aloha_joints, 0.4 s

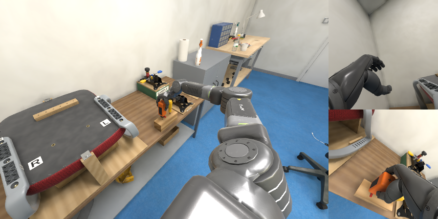R joints 55 71 -65 66 96 -41 -13, 510 -554 181, 1 8 -100, 100 1 1, 36, tips 15 21 124, 24 71 126, 6 72 125, -10 43 56, -22 41 51. L joints -15 25 -1 130 -63 -21 97, 447 276 352, 95 -8 -29, -30 -23 -93, 60, tips 15 -9 124, 21 -84 125, 4 -84 125, -13 -85 121, -28 -87 109. Torso joints 366. Base. Head -48 40. Camera 50 -65 728, 51 -56 -65, -74 -68 0
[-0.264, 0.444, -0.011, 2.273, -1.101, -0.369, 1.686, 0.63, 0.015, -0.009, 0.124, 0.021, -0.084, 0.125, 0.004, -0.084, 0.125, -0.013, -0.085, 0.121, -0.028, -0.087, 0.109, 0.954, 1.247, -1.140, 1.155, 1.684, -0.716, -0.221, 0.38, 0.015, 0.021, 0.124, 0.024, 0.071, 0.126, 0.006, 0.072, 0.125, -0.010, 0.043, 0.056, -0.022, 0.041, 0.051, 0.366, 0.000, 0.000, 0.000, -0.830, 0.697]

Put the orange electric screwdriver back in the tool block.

[-0.264, 0.444, -0.011, 2.273, -1.101, -0.368, 1.687, 0.63, 0.016, -0.010, 0.124, 0.021, -0.084, 0.125, 0.004, -0.085, 0.125, -0.013, -0.085, 0.121, -0.028, -0.086, 0.109, 0.954, 1.247, -1.139, 1.152, 1.685, -0.718, -0.223, 0.42, 0.016, 0.018, 0.124, 0.024, 0.073, 0.126, 0.006, 0.074, 0.125, -0.010, 0.043, 0.055, -0.021, 0.042, 0.051, 0.366, 0.000, 0.000, 0.000, -0.828, 0.698]
